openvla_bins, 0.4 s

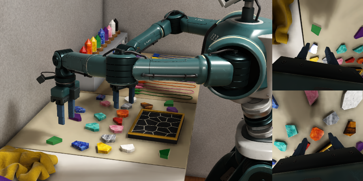R -49 50 1741, -3 93 36, 71 -23 66, 71. L -237 92 1483, -2 93 35, 39 -32 86, 53. Base. Camera 715, 3 -94 -35

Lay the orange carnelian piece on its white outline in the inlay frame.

128 129 128 128 128 128 165 100 159 138 126 132 130 123 128 128 128
